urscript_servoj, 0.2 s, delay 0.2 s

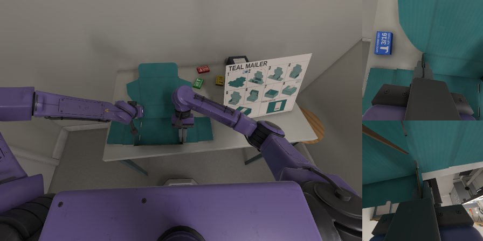R joints 50 18 112 89 -46 -138 123, 359 -19 53, -53 2 -85, -3 -100 0, 7. L joints 112 44 36 120 -128 -55 116, 516 204 68, 58 -1 -81, -3 -100 -1, 7. Torso joints 779. Base. Head -2 61. Camera 113 -2 677, 48 -2 -88, -4 -100 0
servoj([0.8659, 0.3089, 1.9479, 1.5550, -0.7970, -2.4097, 2.1428]) # right
rq_move(236) # right
servoj([1.9611, 0.7620, 0.6327, 2.0994, -2.2321, -0.9588, 2.0209]) # left
rq_move(237) # left
set_torso([0.779])
set_base([0.000, 0.000, 0.0000])
set_head([-0.0380, 1.0693])

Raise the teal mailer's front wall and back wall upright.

servoj([0.9181, 0.2658, 1.9089, 1.3821, -0.6490, -2.4312, 2.0930]) # right
rq_move(255) # right
servoj([1.9439, 0.7780, 0.6357, 2.1147, -2.2852, -0.9558, 2.0517]) # left
rq_move(196) # left
set_torso([0.778])
set_base([0.000, 0.000, -0.0004])
set_head([-0.0355, 1.0682])
